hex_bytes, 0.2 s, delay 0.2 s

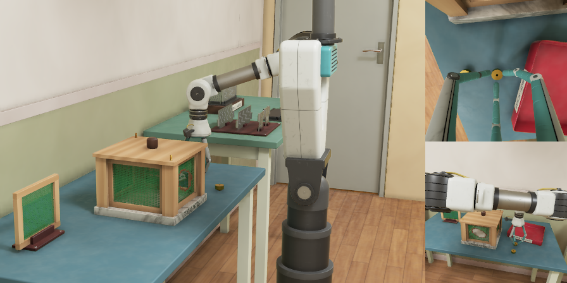R -40 615 2130, 0 100 0, -57 0 82, 30, tips 0 -20 198, 19 13 200, -18 11 199. Base. Camera 1407, 0 22 97, 100 -2 0

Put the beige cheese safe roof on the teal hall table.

8687B45BF8008069A6B7D800800800800800800800800800800800800
